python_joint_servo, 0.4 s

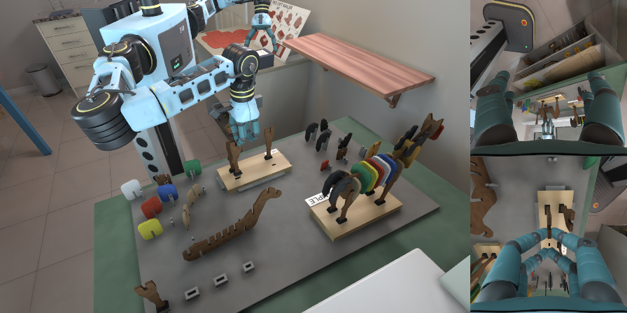R joints 87 65 -80 117 92 -97 -79, 422 -256 986, 0 0 -100, -65 76 0, 0, tips 19 -6 130, 19 8 130, -19 4 131, -19 -5 130. L joints 94 100 -80 127 -62 86 38, 341 303 1036, 6 -42 -91, 99 14 0, 112, tips 19 66 131, 19 -66 131, -19 -66 131, -19 66 131. Torso joints 680. Base. Camera 583 -768 1419, -26 68 -68, 95 29 -7
right.servo_j([1.525, 1.141, -1.397, 2.037, 1.609, -1.699, -1.382])
right.gripper.move(0.000)
right.move_thumb(0.019, -0.006, 0.130)
right.move_index(0.019, 0.008, 0.130)
right.move_middle(-0.019, 0.004, 0.131)
right.move_ring(-0.019, -0.005, 0.130)
left.servo_j([1.640, 1.744, -1.396, 2.224, -1.086, 1.504, 0.658])
left.gripper.move(0.112)
left.move_thumb(0.019, 0.066, 0.131)
left.move_index(0.019, -0.066, 0.131)
left.move_middle(-0.019, -0.066, 0.131)
left.move_ring(-0.019, 0.066, 0.131)
torso.move(0.680)
base.move(0.000, 0.000, 0.000)

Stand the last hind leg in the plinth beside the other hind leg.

right.servo_j([1.517, 1.144, -1.400, 2.057, 1.605, -1.688, -1.366])
right.move_thumb(0.019, 0.023, 0.109)
right.move_index(0.019, -0.035, 0.093)
right.move_middle(-0.019, -0.037, 0.092)
right.move_ring(-0.019, 0.034, 0.094)
